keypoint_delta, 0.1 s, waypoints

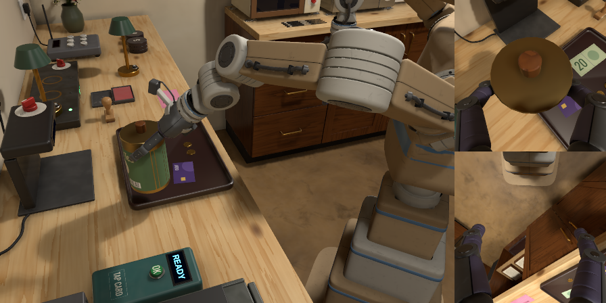R 283 450 918, 0 100 0, -44 0 -90, 126, tips 0 -74 146, 0 74 147. L -175 454 657, -68 70 24, 34 0 94, 77, tips 0 49 146, 0 -44 147. Camera 622, 0 58 81, 100 0 0

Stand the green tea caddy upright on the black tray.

R500500499499501501499500501 L492505525499498493504500523t500467495i500548485
